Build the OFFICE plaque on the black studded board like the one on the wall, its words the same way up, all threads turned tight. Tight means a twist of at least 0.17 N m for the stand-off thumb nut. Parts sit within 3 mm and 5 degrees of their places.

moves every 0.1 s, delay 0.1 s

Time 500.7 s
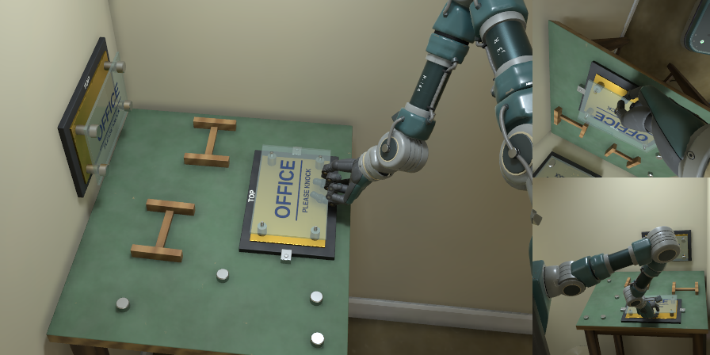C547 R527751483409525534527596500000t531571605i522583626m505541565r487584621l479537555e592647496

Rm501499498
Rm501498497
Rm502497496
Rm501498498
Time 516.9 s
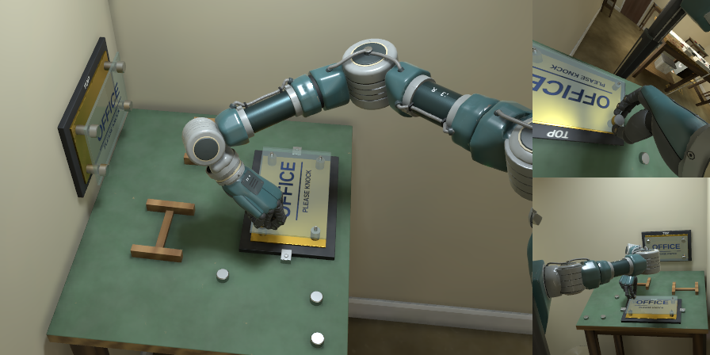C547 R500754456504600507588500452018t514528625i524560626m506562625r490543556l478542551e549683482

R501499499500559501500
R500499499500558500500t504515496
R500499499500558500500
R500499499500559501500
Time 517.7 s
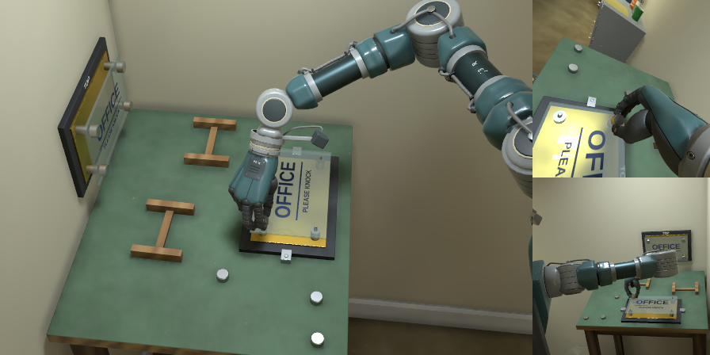C547 R500754455508600497446502416018t515529625i524560626m506562626r490543556l478542551e579671497

R501500500500530501500
R501499499500529500500
R502499499500528500500
R501499499500527500500e506498502
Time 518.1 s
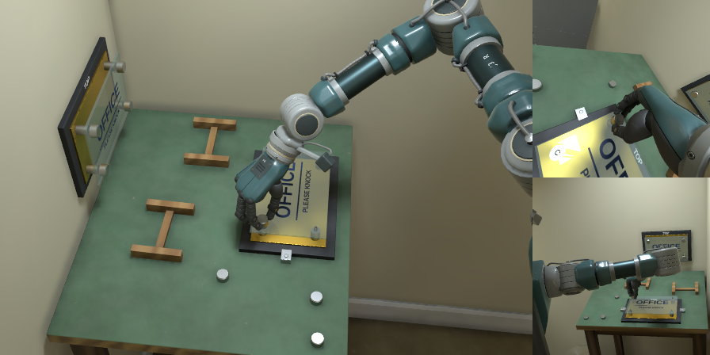C547 R500754455505600494414501449018t515529625i524561626m506562626r490543556l478542551e585666498

R501499499500526500500
R501499499500526500500t503514496m499494497
R502499499501529500500
R501499499501534500500
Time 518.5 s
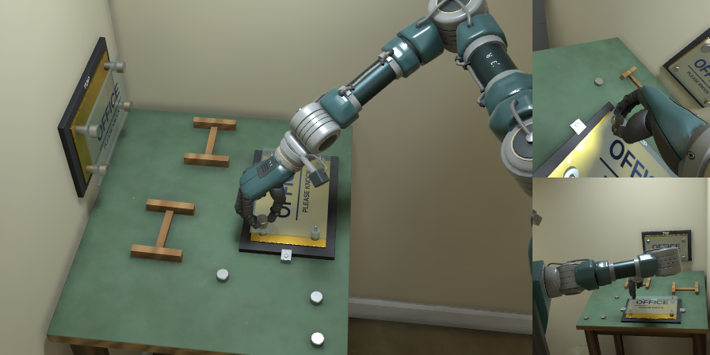C547 R500754455503600493401502484017t515529625i524561626m506562626r490543556l478542551e587666499

R501499500500538501500
R501499500500544501500
R501499500500551501500
R501497500501544500500
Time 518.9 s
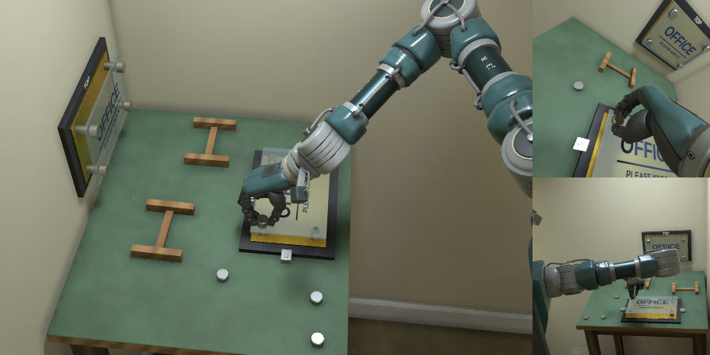C547 R500754456499600493406501535017t516529624i524561626m505562625r490543556l478542551e583669498

R501494500501524500500
R501494500
hold
hold
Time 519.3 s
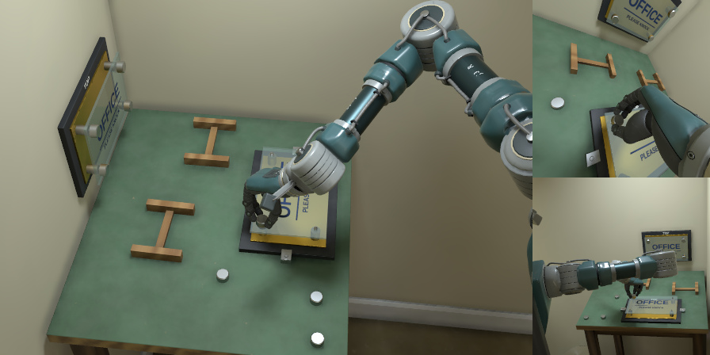C547 R499753456496600495427501569017t516529625i524560626m505562625r490543556l478542551e576674496

R501498499503498498500t501507498i499495498m500497499
R501501498505493496500t499500500i500499500m500501500
R501501499504473497500t500499500i500501500
R502501499502454499500t500499500i500502500m500502500
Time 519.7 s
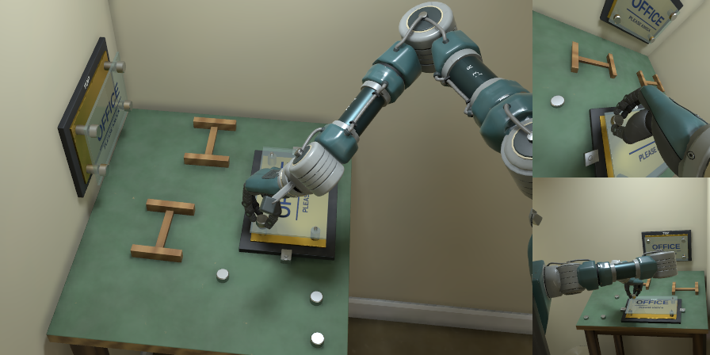C547 R499753456499600498425500566019t516528625i524561626m505562625r490543556l478542551e575675496

R503500500501450500500t500498500i500503500m500502500
R503500499500455500500t500498500i500503500m500503500
R502500498499459500500t500497500i499503500
R502500498499464500500t500499500
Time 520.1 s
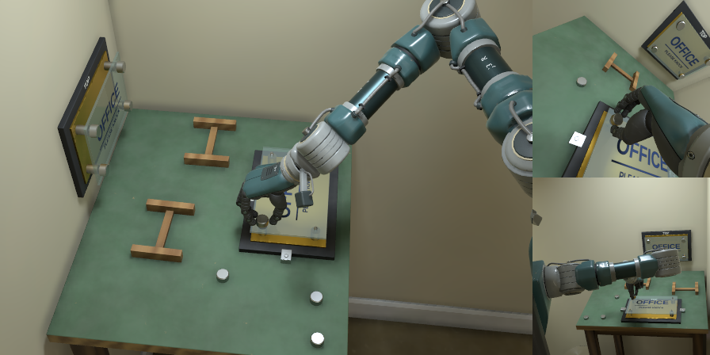C547 R500754456501600500400501510024t516526625i525565626m505565625r490543556l478542551e584668498

R501499499499470500500m500501500
R501499499500474501500t499501500i500503499r500500503l500499501
R501499499500475501500i500502499m501501500r500499504l501498505
R502500499500474500500i500501499r500498507l500498504
